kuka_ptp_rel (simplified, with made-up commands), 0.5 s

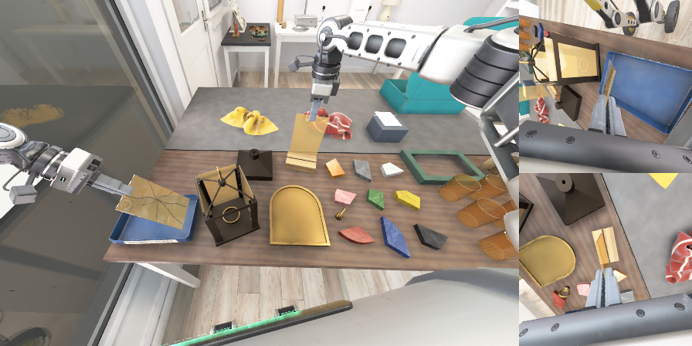R joints 96 38 -99 65 -83 87 -38, 563 -280 1031, 0 0 -100, 90 -43 0, 2. L joints 95 67 -113 91 134 -67 -2, 421 267 975, -11 -63 -77, 13 76 -64, 2. Torso joints 472. Base. Head -11 50. Camera 115 -15 1340, 62 -13 -77, -20 -98 0

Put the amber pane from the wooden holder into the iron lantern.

R: PTP_REL {A1 9.62, A2 0.50, A3 4.99, A4 16.35, A5 4.85, A6 9.88, A7 7.31}
R: GRIP(0.0)
L: GRIP(0.0)
